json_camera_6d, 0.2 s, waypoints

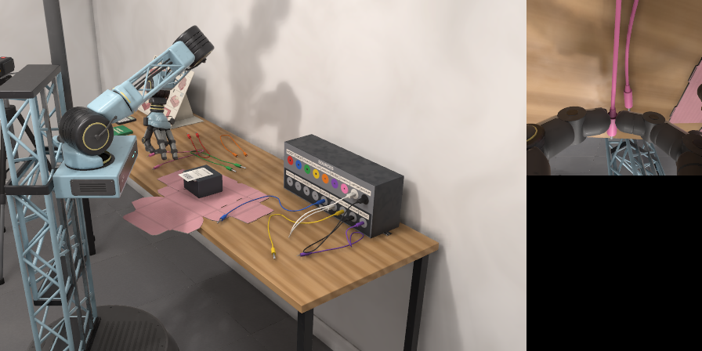R -463 -96 2715, -7 99 12, 75 13 -65, 4, tips 0 -16 159, 30 97 176, 0 11 160, -30 98 175. Base. Camera 1112, 0 -91 -42
{"arm": {"position": [-0.463, -0.096, 2.715], "rotation": [0.662, -0.043, 0.748, 0.746, 0.134, -0.652], "gripper": 0.004, "thumb": [0.000, -0.016, 0.159], "index": [0.030, 0.097, 0.176], "middle": [0.000, 0.011, 0.160], "ring": [-0.030, 0.098, 0.175]}, "base": [0.000, 0.000, 0.000]}

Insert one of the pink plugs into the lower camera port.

{"arm": {"position": [-0.471, -0.101, 2.709], "rotation": [0.665, -0.042, 0.745, 0.743, 0.141, -0.655], "gripper": 0.000, "thumb": [0.000, -0.005, 0.151], "index": [0.030, 0.094, 0.177], "middle": [0.000, -0.006, 0.149], "ring": [-0.030, 0.094, 0.176]}, "base": [0.000, 0.000, 0.000]}
